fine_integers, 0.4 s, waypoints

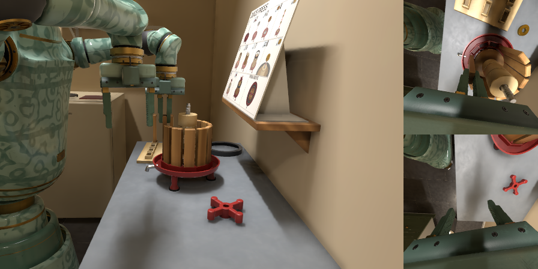R 394 -227 230, 4 -12 -99, 95 30 0, 76. L 463 -5 195, 0 0 -100, 100 3 0, 11. Base. Camera 486 -851 362, 10 96 -24, 99 -10 4
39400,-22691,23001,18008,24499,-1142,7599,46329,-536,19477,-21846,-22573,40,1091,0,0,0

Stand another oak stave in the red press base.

39396,-22682,23008,18007,24499,-1139,7599,46396,-702,18604,-21854,-22575,41,0,7,11,1
